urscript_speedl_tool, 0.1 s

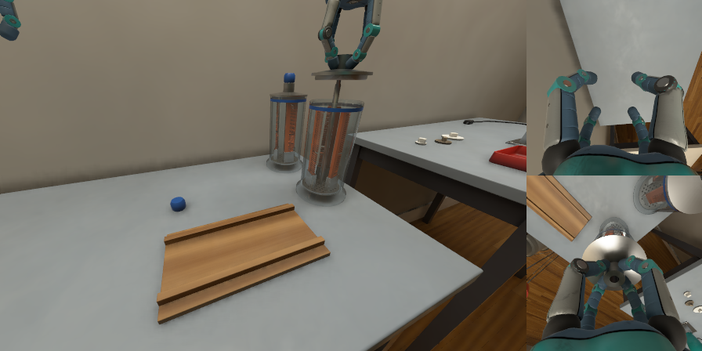R 133 -29 350, -1 100 0, 92 1 40, 20, tips 0 -17 122, 17 0 122, 0 17 122, -17 0 122. L -376 -63 273, 1 100 0, 86 -1 -50, 65, tips 0 40 123, 39 0 123, 0 -39 123, -39 0 123. Base. Head -18 28. Camera 232, 0 47 88, 100 0 0

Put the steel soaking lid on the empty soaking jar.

speedl(in_tool([0.000, 0.003, 0.041, 0.00, 0.00, 0.00]), a=5) # right
rq_move(244) # right
set_thumb([0.000, 0.000, 0.000]) # right
set_index([0.000, 0.000, 0.000]) # right
set_middle([0.000, 0.000, 0.000]) # right
set_ring([0.000, 0.000, 0.000]) # right
speedl(in_tool([0.000, 0.000, 0.000, 0.00, 0.00, 0.00]), a=5) # left
rq_move(122) # left
set_thumb([0.000, 0.000, 0.000]) # left
set_index([0.000, 0.000, 0.000]) # left
set_middle([0.000, 0.000, 0.000]) # left
set_ring([0.000, 0.000, 0.000]) # left
set_base([0.000, 0.000, 0.00])
set_head([0.00, 0.00])
